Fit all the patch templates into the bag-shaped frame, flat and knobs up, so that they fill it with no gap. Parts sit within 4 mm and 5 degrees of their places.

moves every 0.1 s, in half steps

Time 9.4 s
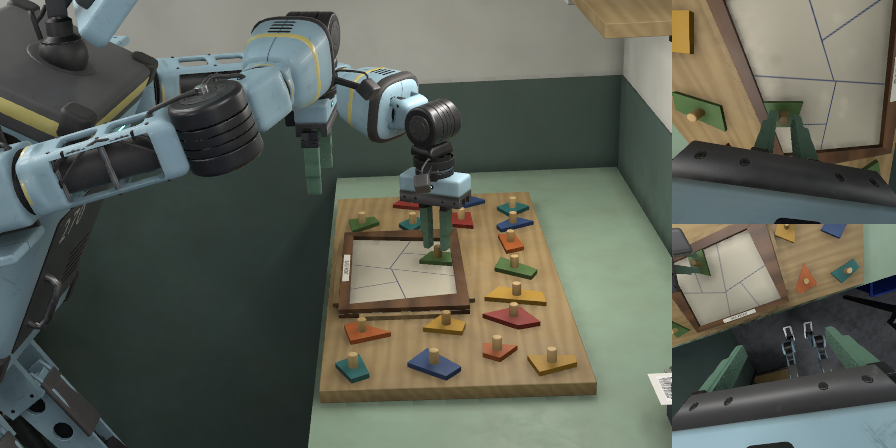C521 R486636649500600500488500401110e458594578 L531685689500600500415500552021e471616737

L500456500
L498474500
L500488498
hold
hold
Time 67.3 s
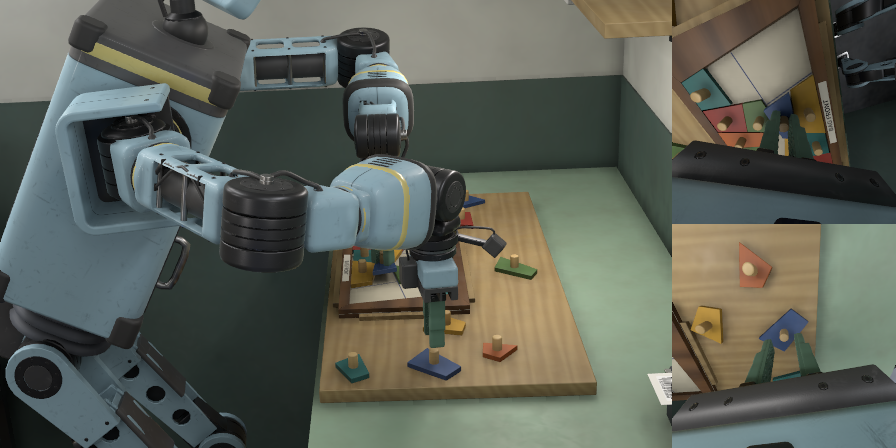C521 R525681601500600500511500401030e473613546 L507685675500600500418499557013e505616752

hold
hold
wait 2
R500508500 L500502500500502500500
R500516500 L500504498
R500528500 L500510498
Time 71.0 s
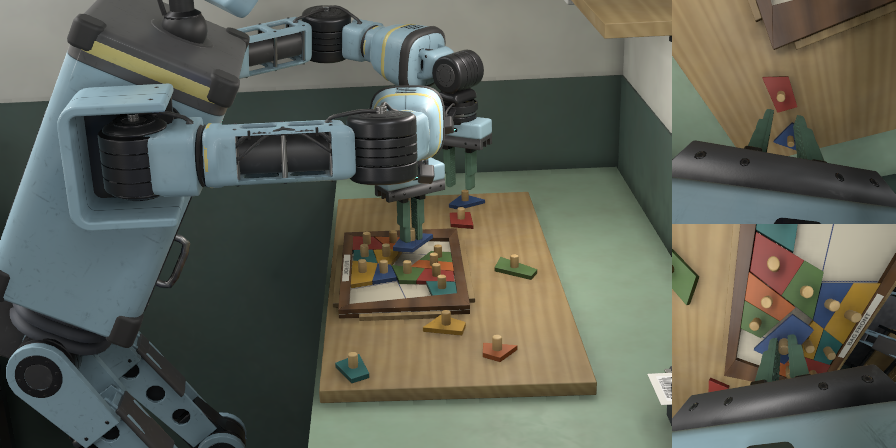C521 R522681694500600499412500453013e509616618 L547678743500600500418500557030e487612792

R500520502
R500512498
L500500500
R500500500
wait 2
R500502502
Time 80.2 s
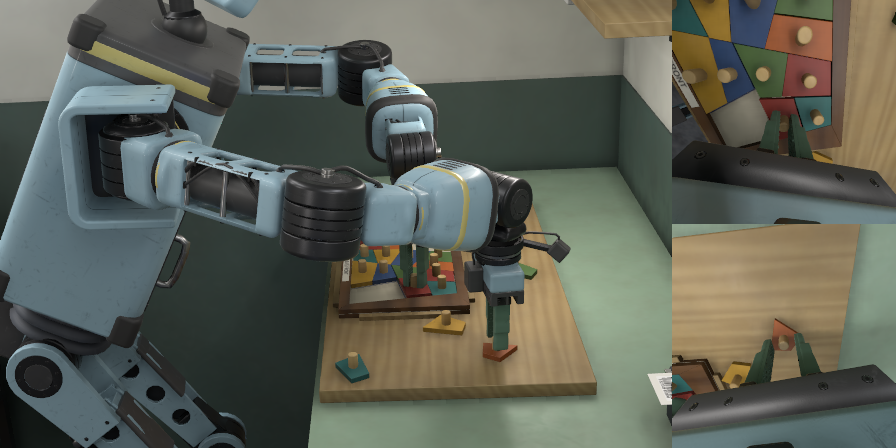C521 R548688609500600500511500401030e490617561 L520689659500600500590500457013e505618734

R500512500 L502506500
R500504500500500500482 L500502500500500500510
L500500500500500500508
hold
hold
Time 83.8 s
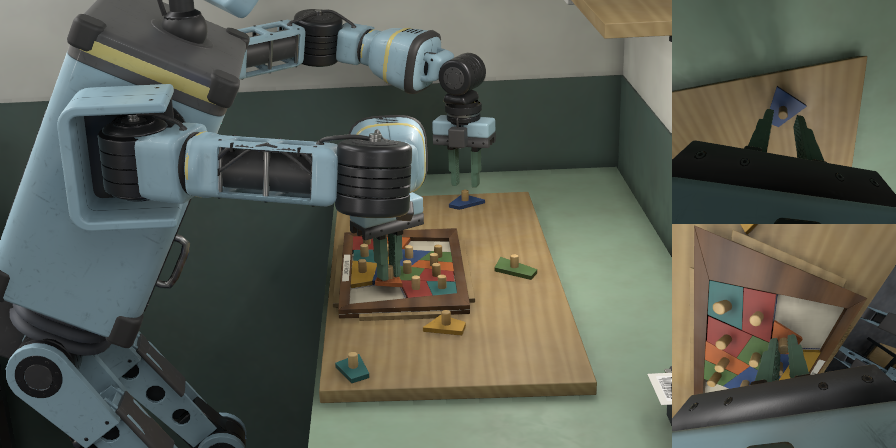C521 R511685665500600500414500449013e505616589 L551685762500600500590500457030e483614797

R500516500 L502534502
R500514500 L502532502
R502510500 L500526500
hold
R502502500500502500510 L500504500500500500482
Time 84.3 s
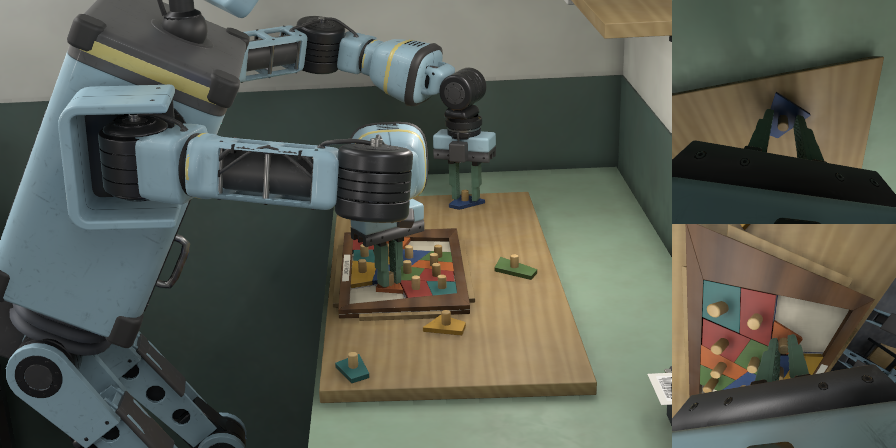C521 R511688665500600500414500449013e505618590 L551692762500600500590500457030e483618797

R502502500500502500509
hold
hold
R500498500 L500498500500500500493
R500490500 L500488500500500500493
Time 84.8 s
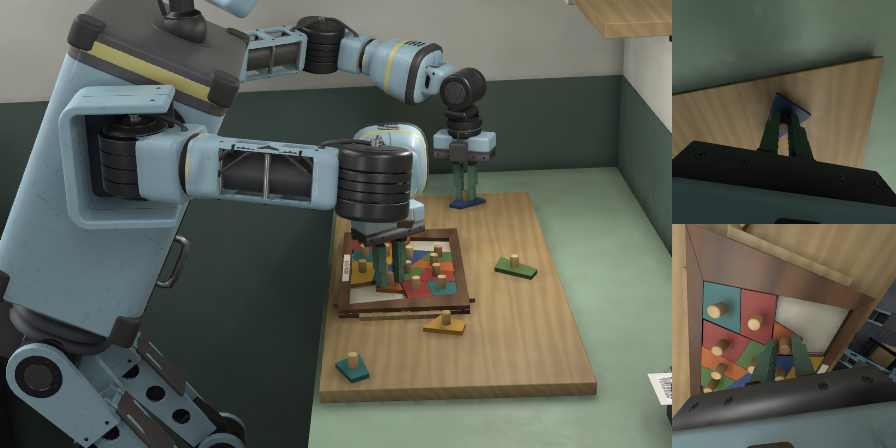C521 R511688665500600500414500450022e505618590 L551692762500600500590500457013e483618797

R502476498500498500500 L500474498500502500494
R506460490500494500500 L496454492500510500500e498474504
R513452475500488500509 L493442482500522500500
R532462447500472500500 L487452462502546500500
R549478418500458500500 L484472443502570500500
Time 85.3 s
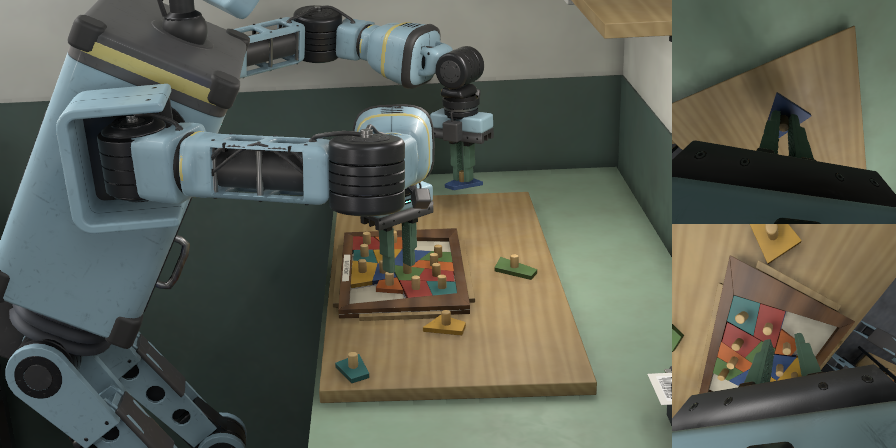C521 R515678659500600500420500440031e503613583 L549681758501600500580499441013e483612797

R558494398500450502500 L479490429502586500500e513490483
R562504394500448500500 L477498423500594500500
R554512406500452500500 L477500423500598500500
R543518426498460500500 L475502423500598502500
R526516455498476500500 L475500423500598500500e523496471
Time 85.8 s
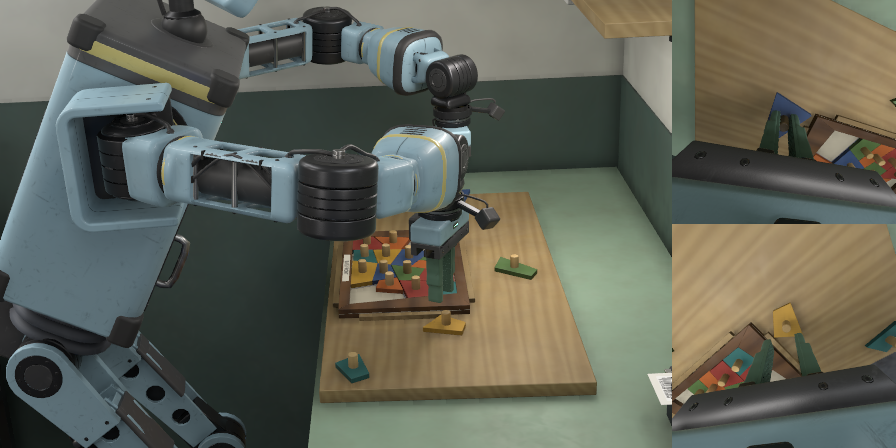C521 R531680633500600500455500411031e494613566 L543679735500600500496500400013e488612791

R511512480500490500500 L475502423500596500500e523494469
R504506494 L477500423500596500500e527498461
L477498421500598500500e525500461
L477500423500598500500e524500459
L477502425500596500500e526502453
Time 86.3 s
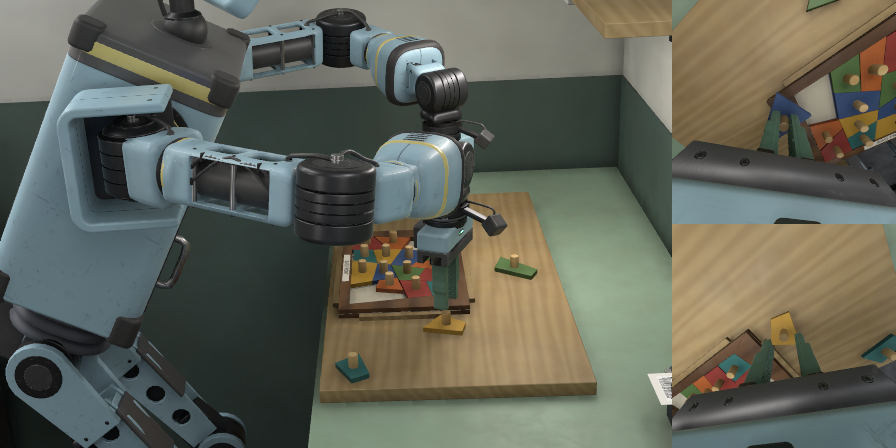C521 R531681631499600500457500410031e493614565 L536679714499600500418499443013e495611781

L479504429500590498500e524502453
L480512437500578498500e520506457
L486522458500554500500
L493526478500530500500
L498526492500512500500
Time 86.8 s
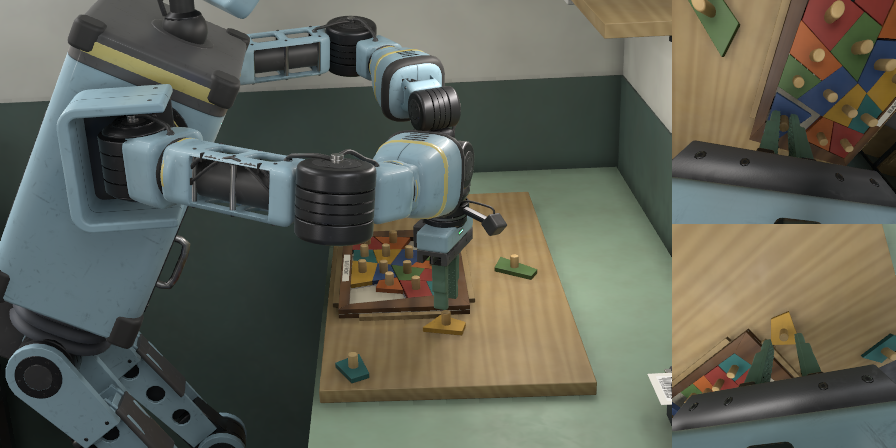C521 R531681631500600500457500410031e493614565 L532684702500600500400500492013e499614772

L500520498
L502512500
hold
hold
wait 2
R500508500 L500504500500502500500
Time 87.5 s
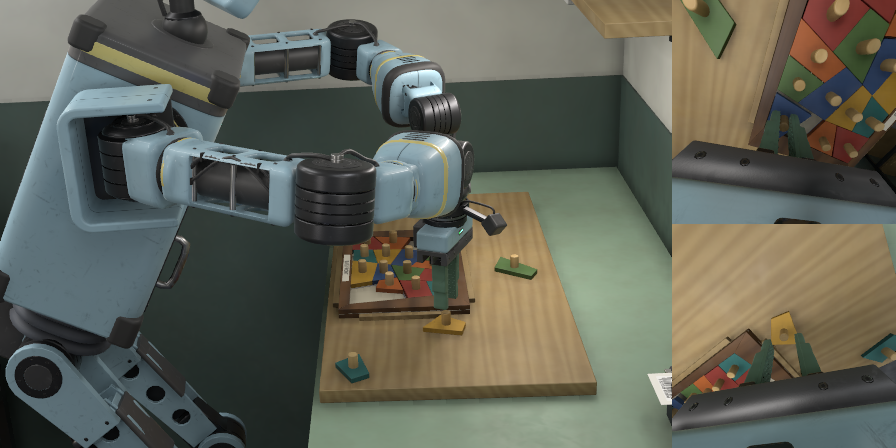C521 R531681631500600500457500410031e493614565 L532686702500600500400500493013e499615771

R500516500 L500508498
R500528498e500506500 L500512498
R500534498 L500514500
R500530500 L500514500
R500524500 L502512500
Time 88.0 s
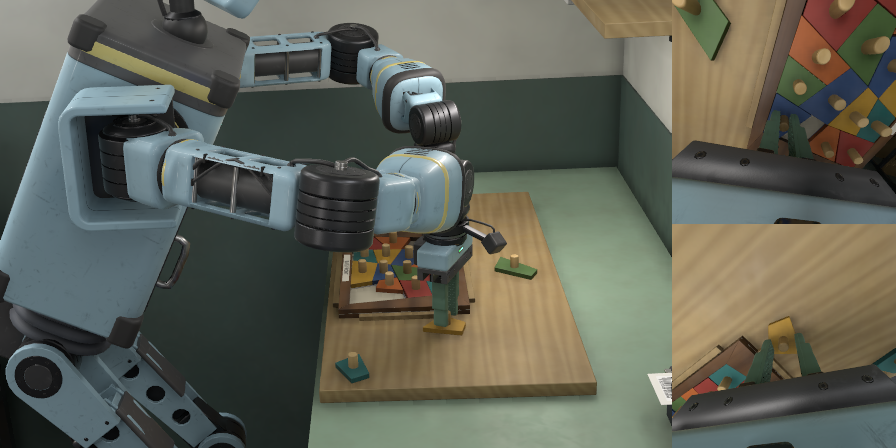C521 R531689631499600500457500410031e494617566 L532690702500600500400500493013e500617771

R502514500 L502506500
R502506500500500500481 L500504500500500500510
R500500500 L500502500500500500508
hold
L502500500
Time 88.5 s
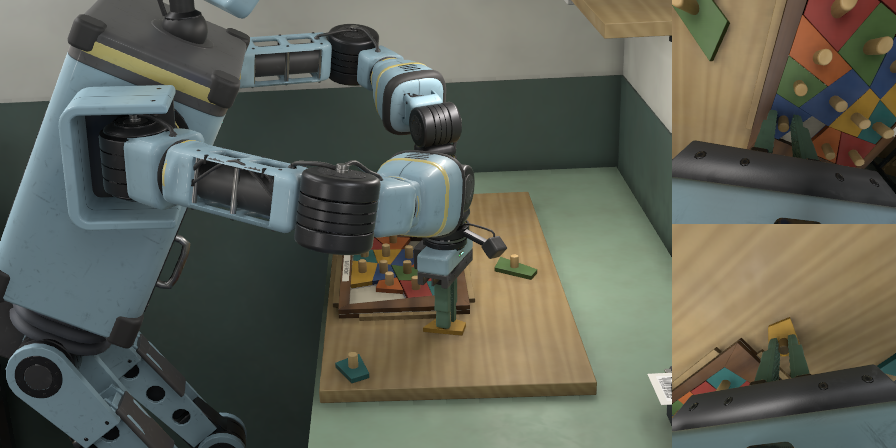C521 R531690631499600500457500410014e494618566 L532690702499600500400500493021e500617770

R500498500500500500493 L502498500
R500488500500500500493 L500490500
R500472502500498498494 L500476498
R492454510500494498500 L508460494
R477444523500488500500 L521452483500500500509
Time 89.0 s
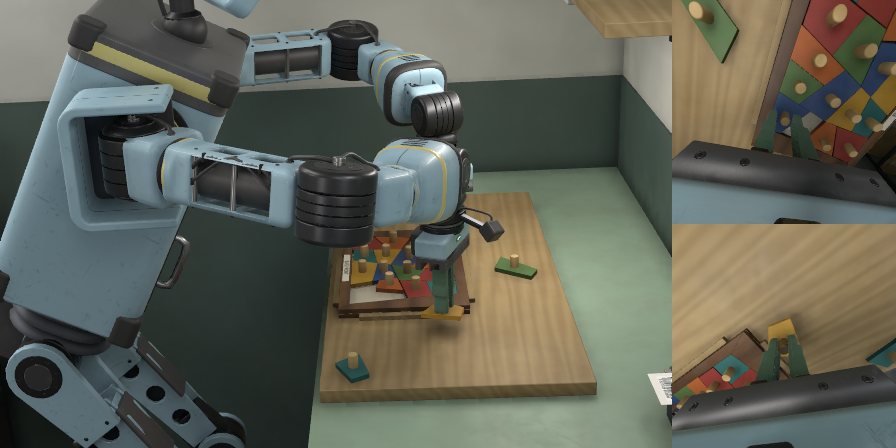C521 R531684632500600500459500409013e494615566 L533685701500600500400500493021e500615770

R454454552500474502500 L549460464e516478451
R433474575500462502500 L572478447e523490421
R429492581500460500500 L584492441e522504405
R433504575500462500500e530496551 L584502439e514512397
R446514558500470502500 L578508441498502498500e510516394
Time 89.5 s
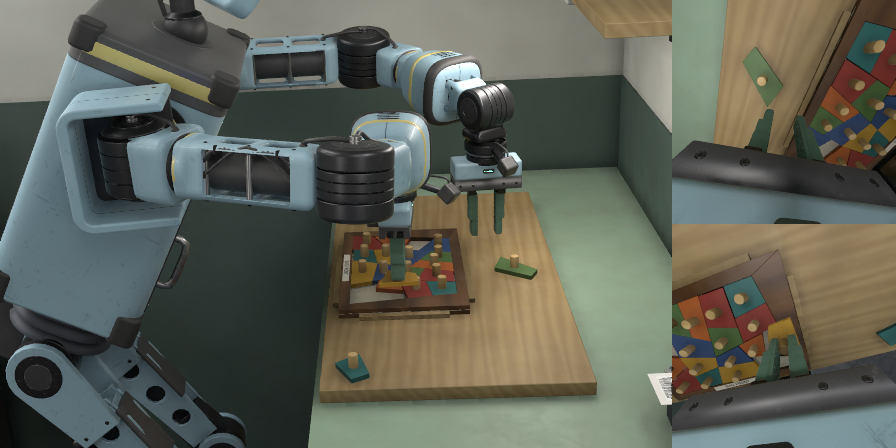C521 R513678652500600500492500400013e500612575 L554680686499600500400499494030e505614749

R465524537500480502500 L568512449
R481528519 L551516464500500498500
R492524506502496500500 L527516479
R498516502 L512512492
R500508500
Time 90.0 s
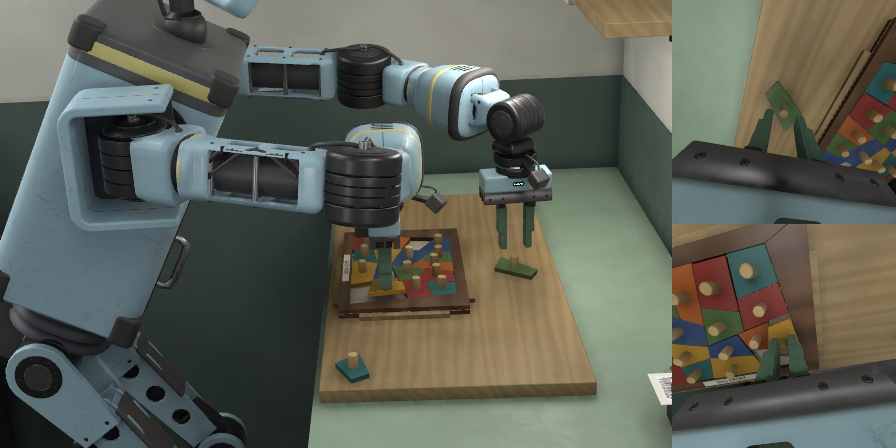C521 R509684655500600500499500400013e502615580 L562683679499600500400499494030e505618730

hold
hold
hold
hold
R500502500 L500508500
R498506500 L500518500
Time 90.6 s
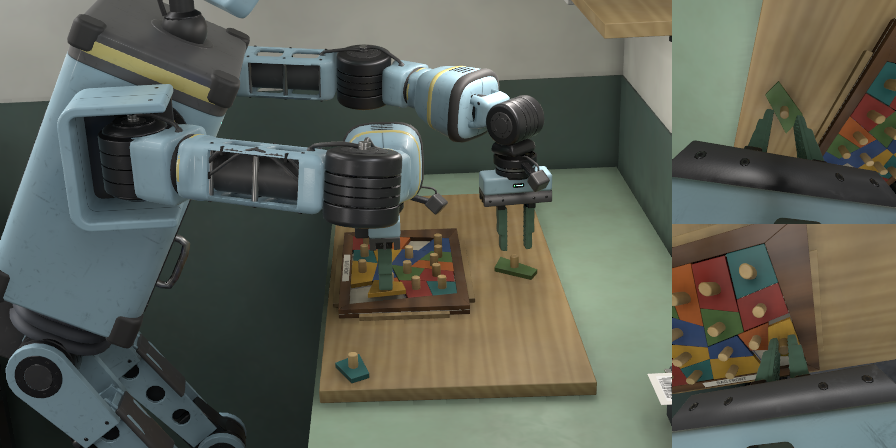C521 R509685655500600500499500400013e502615580 L563684679500600500400500494030e505618730

R498512500 L498530502
R500516500 L498536502
R504514500 L500532502
R506510500 L500526500
R504506500 L500514500
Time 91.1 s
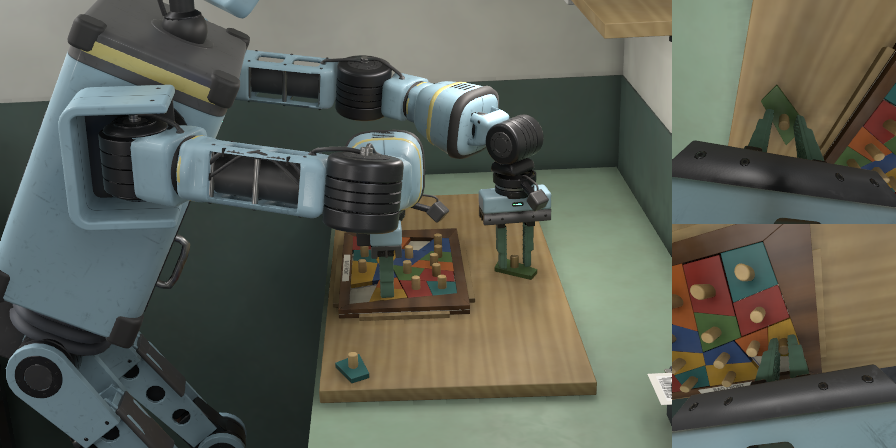C521 R510688655499600500499500400013e502617580 L562692680500600500400500494030e504623729

R502502500500500500510 L500504500500500500482
R500500500500500500508
hold
L500502500
L500500500500500500493
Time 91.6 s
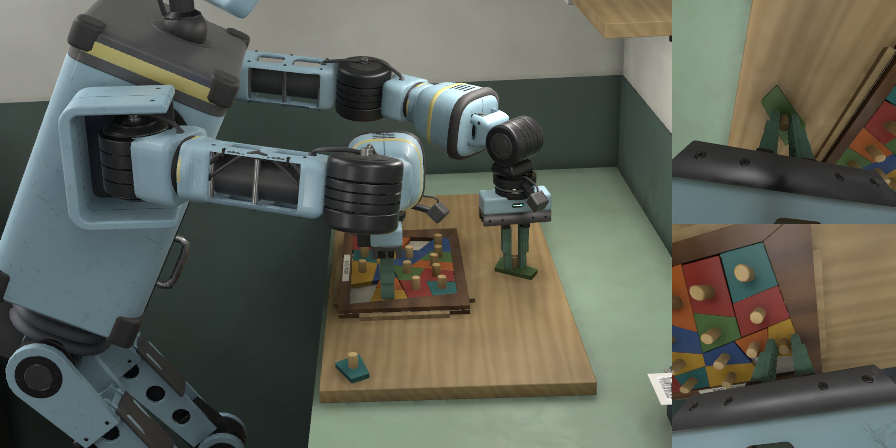C521 R510688655499600500499500400021e502618580 L562692680500600500400500494013e504623729

R500490500 L500488500500500500493
R500476498 L498472498500500500494
R498460488 L490450496500504500500
R493452470500500500509 L478440493500510500500e505458528
R484462437 L453452484500520500500
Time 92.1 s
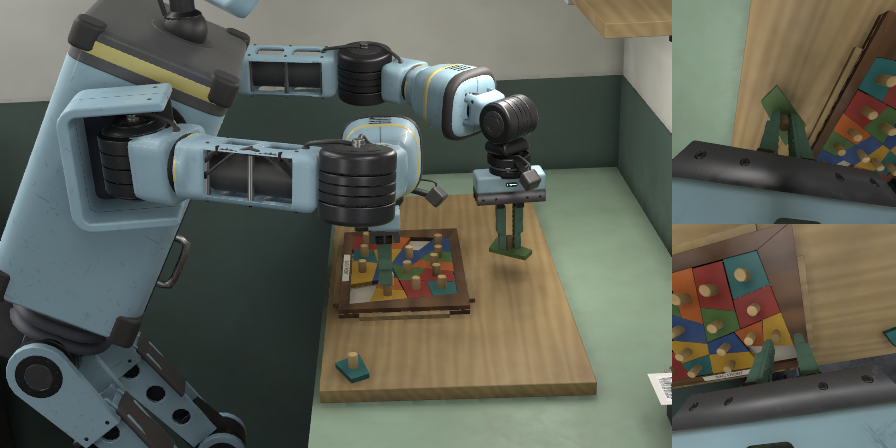C521 R509679650500600500499500400030e500613576 L559681678500600500400500499013e505617733

R474478405 L429472477500530500500
R470490383e422488393 L413490469500536502500
R467496373 L407496468500540502500
R465502369 L403502468502542502500e501492514
R465508373498500500500 L403502468502542500500e500490508
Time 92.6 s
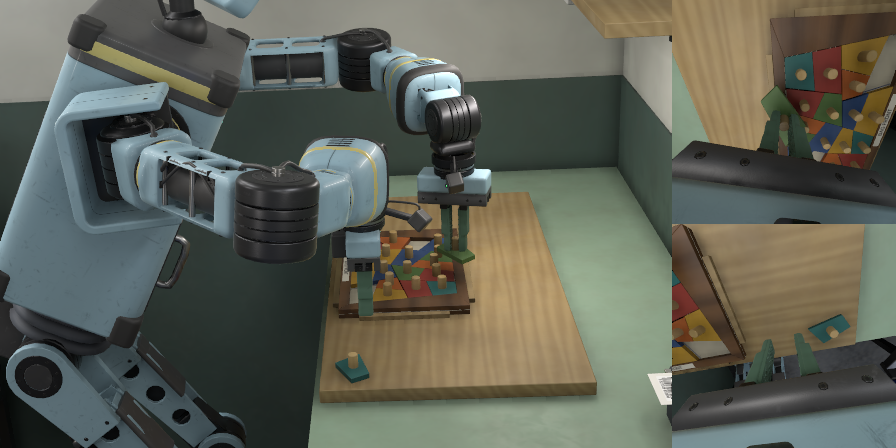C521 R500678617500600501499501400030e477612548 L535679670500600501406500535013e505613742

R470512391 L401502466500540500500e500494502
R477516413 L403500468500540502500e500496494
R486516446 L405502468500542502500e499498486
R495514476 L405504468500542502500e499500480
L411506469500538502500e499502474
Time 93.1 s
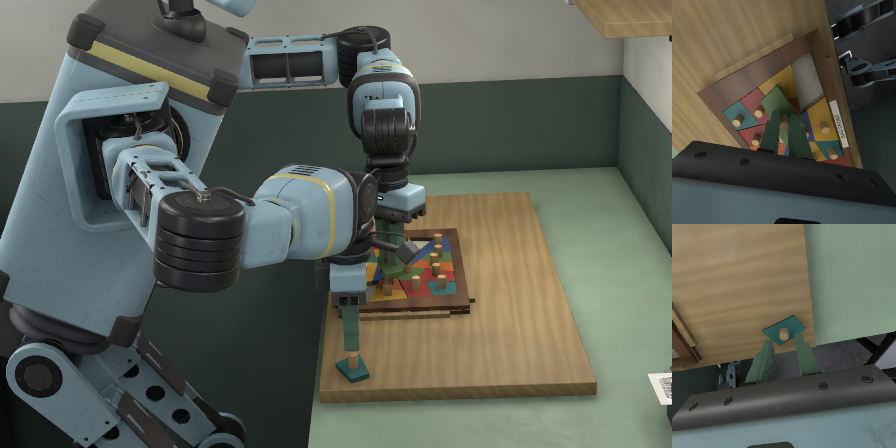C521 R496681601500600500499500400030e456614536 L508679662500600500426500567013e505612739

L423512475500532500500e499506474
R500500500 L447522482500522500500e499512478
L472528489500512500500
L488526494500506502500
L498520500
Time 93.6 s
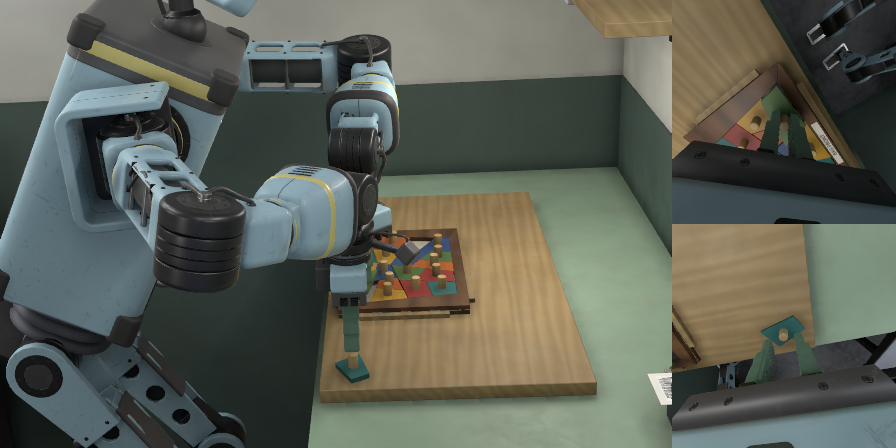C521 R496681601500600500499500400030e456613537 L498685658500600500437500578013e505615734

L502512502
hold
hold
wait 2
R500508500 L500500500500498500500
R500516500 L500504500
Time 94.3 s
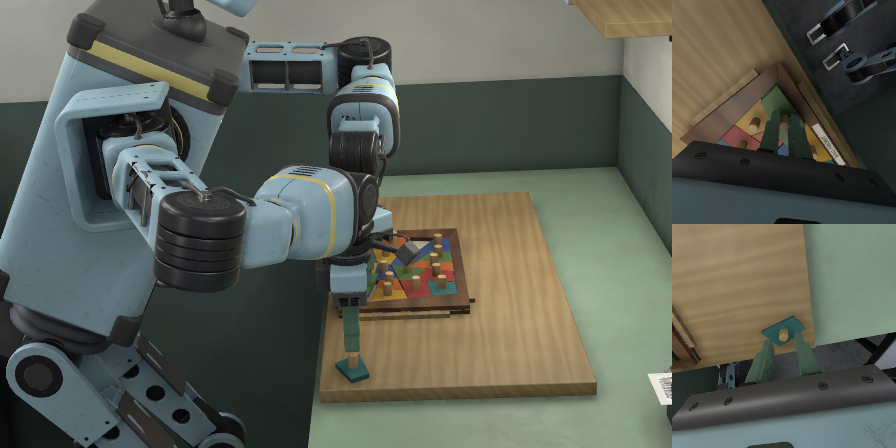C521 R496681601500600500499500400030e456614537 L498686658500600500437500578013e505616735

R500528500 L500510500500498500500
R500534500 L500514500
R500532500 L500514500
R498524500 L500510498
R500514500
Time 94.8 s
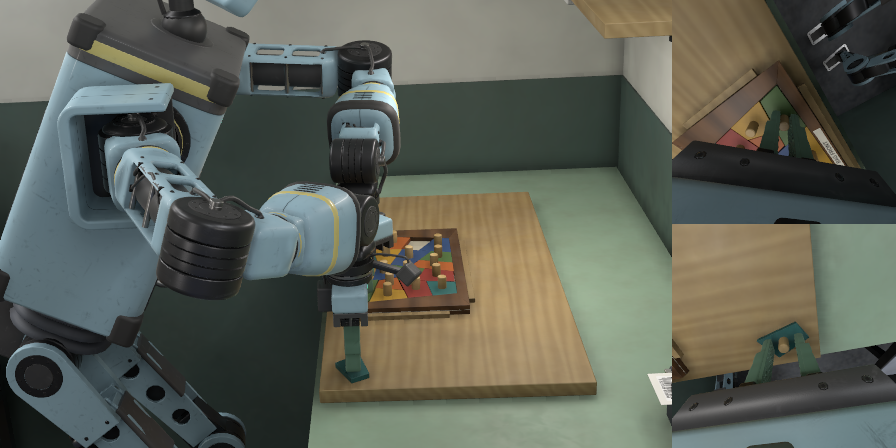C521 R496689601500600500499500400030e458616537 L498689658500600500436500577013e505618734

L500502500
hold
hold
hold
R500500500500500500482 L500500500502500500510
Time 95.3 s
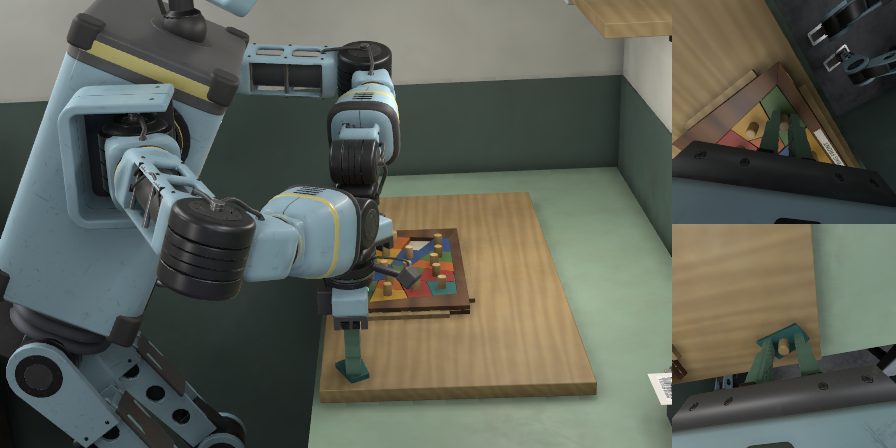C521 R496690601500600500499500400030e458616537 L498690658500600500436500577015e505618734

L500500500502500500508
hold
hold
R500494500500500500493 L500496500
R500480500500500500493 L500486500
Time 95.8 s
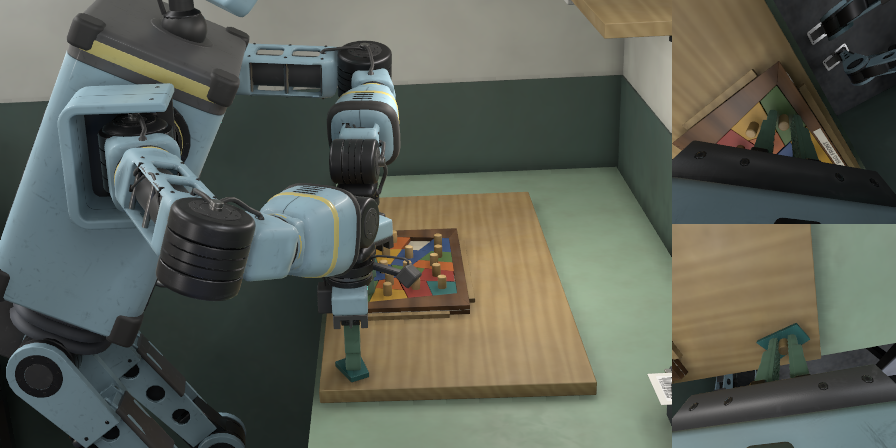C521 R496690601500600500499500400013e458616537 L498689658500600501436499577021e505618734

R500462500500500500494 L500468500
R500446500 L502446502
R500448500 L511430514500500500540e503456520
R500464500e496488498 L521424527500500500540e501452534
R500480500 L536432545500500500540e498460552
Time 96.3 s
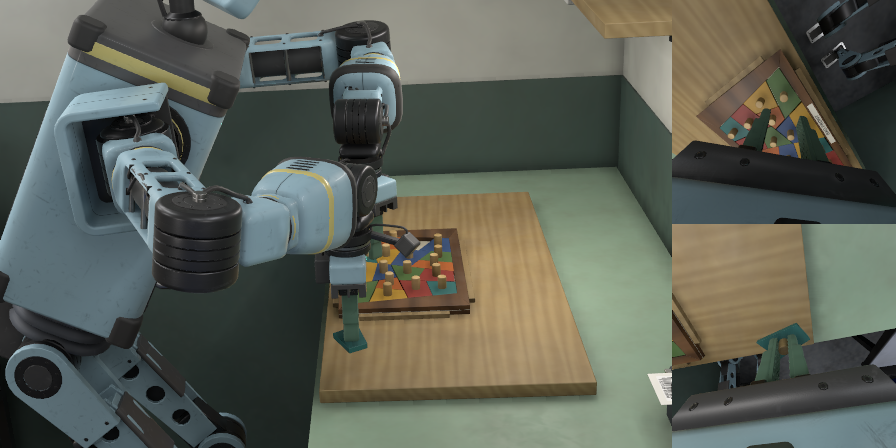C521 R496677601500600500499500400013e456613536 L501672662500600500436500577045e505609738

L550448560498500500532
R500502506 L557472570
R505502516500504500500 L559486570
R511500538500508500500 L561494572
R518500565500514500500 L561500572
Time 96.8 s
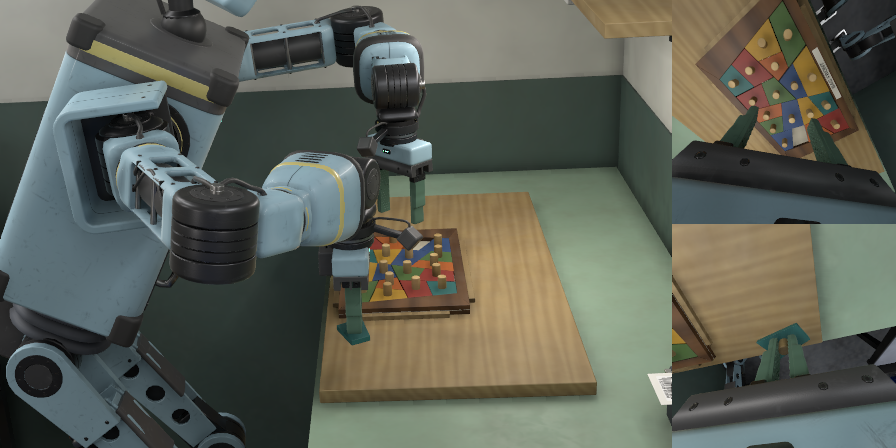C521 R498677607500600500494500400013e460612538 L517667681500600500436500577069e503606756

R523500587500518500500 L563502572e488498552
R528500599500520500500e603492566 L561500572
R530498605500522500500 L561498572
R530498607500524500500 L561498572
R528502607502524500500 L561500572
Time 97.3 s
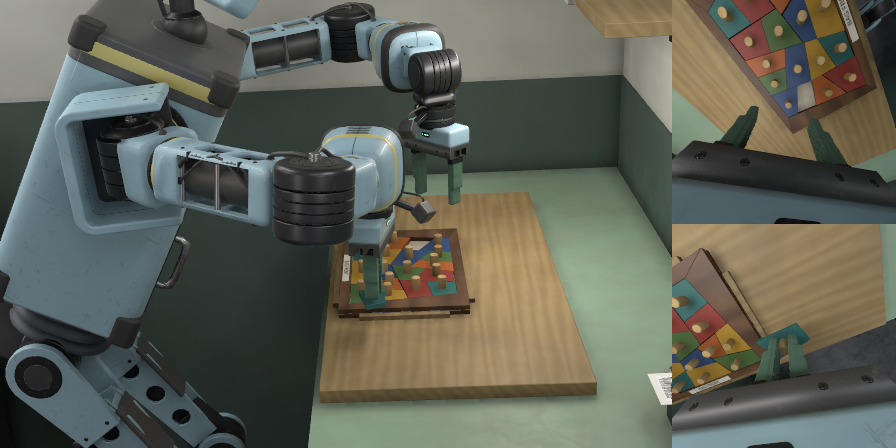C521 R505677632499600499476499403013e487611558 L533667699500600500436500577069e500607769

R530502605502522498500 L561500572
R530500605500522498500e564498598 L559500572e489496524
R530498607500522500500e556496604 L559500572
R528500607500522500500e546500602 L561498572500500498500
R528502605502522498500e536504601 L561500572
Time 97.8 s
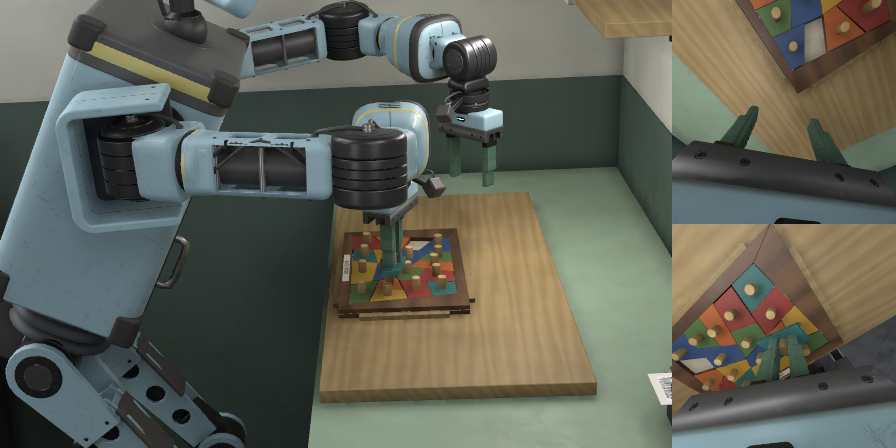C521 R513677664499600499454499411013e504612586 L551667720500600500436500577069e497607776

R530500605502522498500 L561498572
R530500605502522500500 L561500572
R530500607500524500500 L557500568
R530500607500524498500 L550500558
R530502601500522498500 L538500545
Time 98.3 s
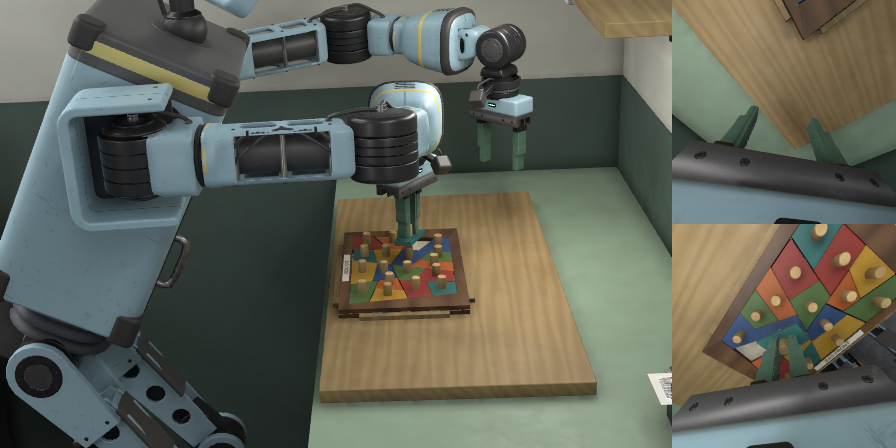C521 R521677693499600499436499423013e509614615 L566667738499600500436499577069e498609775

R527506591502518498500 L523500525
R521514571502514498500 L510498510
R514524544502510498500
R509528520
R504524506 L500500500
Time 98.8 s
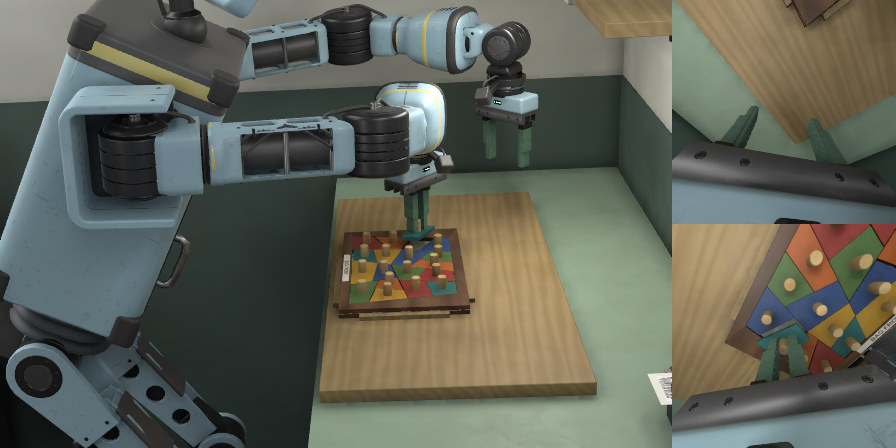C521 R525682707500600500428500430013e507618632 L568667741500600500436499577069e498609774

R502516500
R500508498
hold
hold
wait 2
R500504500
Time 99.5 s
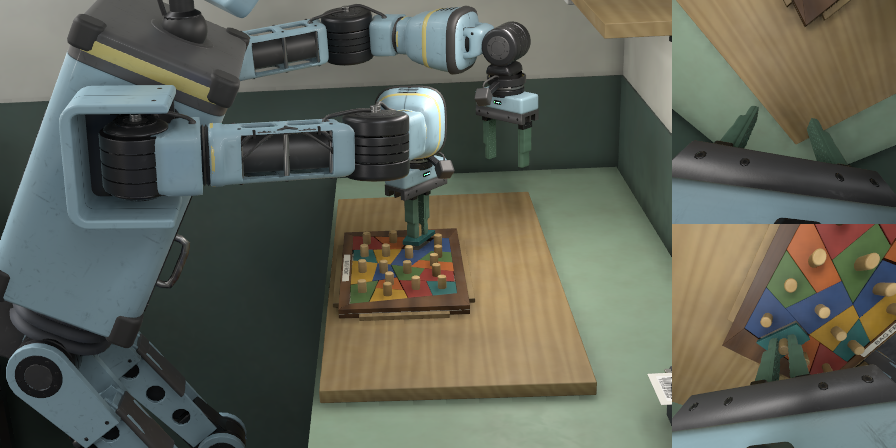C521 R525684707500600500429500430013e507619632 L568667741500600501436499577069e498609774

R498508502
R498512502500498500500
R500514500
R500514500
R498510500
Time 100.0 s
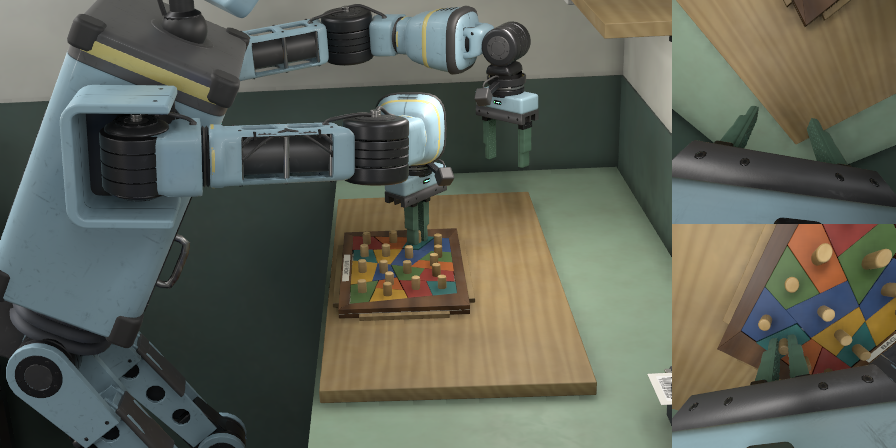C521 R525688707500600500429500429013e507621633 L568667741500600501436499577069e498609774

R498506500
R500502500500500500510
R500502500500500500508
hold
hold
R500500500
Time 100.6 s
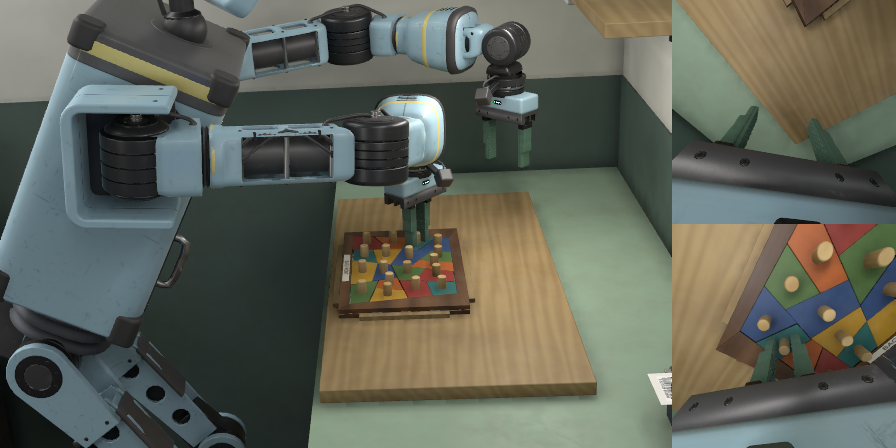C521 R525688707500600500429500429021e507621633 L568667741500600501436499577069e498609774

R500492500
R500478500
R500454498
R500434492500500500540
R497420474498500500540
